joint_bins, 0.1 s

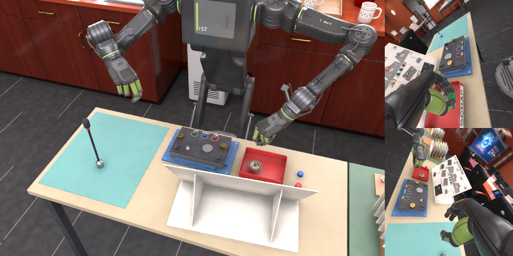R joints 53 32 -22 100 72 -100 -18, 498 -176 1084, 0 0 -100, 50 87 0, 31, tips 15 24 124, 24 70 125, 6 70 125, -10 40 66, -21 40 59. L joints 70 78 -96 112 100 -36 -40, 387 286 889, 0 0 -100, -50 87 1, 15, tips 15 -31 124, 24 -61 125, 6 -61 125, -10 -42 56, -22 -42 51. Torso joints 471. Base. Camera 1280 328 1789, -68 -25 -69, -32 95 -2

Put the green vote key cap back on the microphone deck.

128 128 128 128 128 128 128 83 128 128 128 128 128 128 128 128 128 128 128 128 128 128 128 130 114 125 134 106 129 156 2 128 128 128 128 128 128 128 128 128 128 128 128 128 128 128 128 128 128 128
